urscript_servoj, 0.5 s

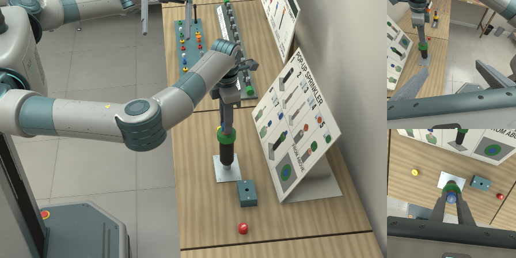R joints 100 31 -97 84 -81 90 44, 683 -185 185, 0 0 -100, 15 -99 0, 26. L joints 67 38 -33 108 -66 88 -5, 536 94 351, -11 -81 -58, -95 -9 31, 128. Torso joints 716. Camera 522 -1356 1258, 4 74 -67, 99 -10 -5
servoj([1.7483, 0.5428, -1.6875, 1.4722, -1.4220, 1.5624, 0.7666]) # right
rq_move(204) # right
servoj([1.1657, 0.6615, -0.5738, 1.8881, -1.1570, 1.5351, -0.0900]) # left
rq_move(0) # left
set_torso([0.716])

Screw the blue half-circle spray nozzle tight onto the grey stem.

servoj([1.7858, 0.5417, -1.7513, 1.4749, -1.3843, 1.5162, 2.0268]) # right
rq_move(220) # right
